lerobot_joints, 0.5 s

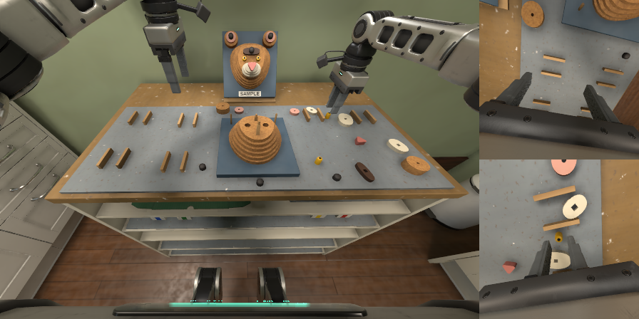R joints 98 30 -105 44 103 -88 -78, 599 -312 53, 0 0 -100, 100 2 0, 28. L joints 99 22 -79 58 90 -107 -52, 560 160 160, 0 0 -100, -100 0 0, 90. Torso joints 343. Base. Head 0 50. Camera 117 0 351, 64 0 -77, 0 -100 0
{"right_j1.pos": 98.1, "right_j2.pos": 30.5, "right_j3.pos": -104.5, "right_j4.pos": 44.3, "right_j5.pos": 102.5, "right_j6.pos": -88.0, "right_j7.pos": -78.5, "right_grip.pos": 25, "left_j1.pos": 99.2, "left_j2.pos": 21.5, "left_j3.pos": -78.7, "left_j4.pos": 58.4, "left_j5.pos": 89.8, "left_j6.pos": -106.9, "left_j7.pos": -52.4, "left_grip.pos": 81, "t1.pos": 342.6, "forward.pos": 0.0, "left.pos": 0.0, "turn_left.pos": 0.0, "pan.pos": 0.1, "tilt.pos": 50.0}

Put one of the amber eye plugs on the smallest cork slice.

{"right_j1.pos": 97.2, "right_j2.pos": 30.6, "right_j3.pos": -104.5, "right_j4.pos": 44.9, "right_j5.pos": 102.1, "right_j6.pos": -87.0, "right_j7.pos": -78.0, "right_grip.pos": 25, "left_j1.pos": 99.2, "left_j2.pos": 21.5, "left_j3.pos": -78.7, "left_j4.pos": 58.3, "left_j5.pos": 89.8, "left_j6.pos": -106.9, "left_j7.pos": -52.4, "left_grip.pos": 81, "t1.pos": 342.6, "forward.pos": 0.0, "left.pos": 0.0, "turn_left.pos": 0.0, "pan.pos": 0.1, "tilt.pos": 50.0}
